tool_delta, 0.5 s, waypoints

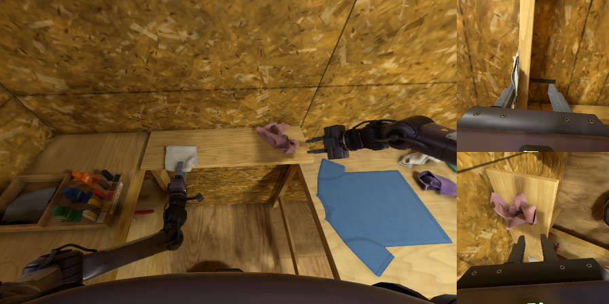R 313 523 439, -51 74 43, 9 55 -83, 30. L -203 662 426, -5 5 100, 0 100 -5, 60. Base. Head 0 52. Camera 1635, 0 79 62, 100 0 0

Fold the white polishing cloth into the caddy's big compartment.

R500500500500500500500 L500502487500500500499 B500500500 E500500
